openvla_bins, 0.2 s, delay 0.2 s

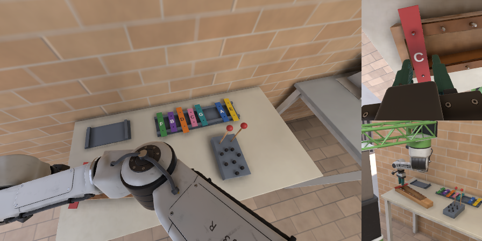R -387 235 509, 0 51 86, 100 -1 1, 36. Base. Camera 1422, 0 -51 -86

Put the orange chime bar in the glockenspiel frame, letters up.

157 110 141 129 127 124 114 128 128 128
